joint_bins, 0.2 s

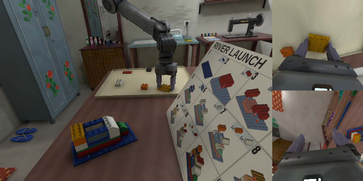R joints -22 5 -15 119 -15 -97 31, 280 -146 212, 0 0 -100, 0 100 0, 94. L joints -17 19 30 66 -43 -52 -46, 209 526 17, 0 0 -100, 84 55 0, 63. Torso joints 663. Base. Camera 809 172 351, -85 28 -45, 35 93 -9

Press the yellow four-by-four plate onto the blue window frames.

128 128 128 128 128 128 128 255 125 126 133 138 120 122 134 141 128 128 128 128
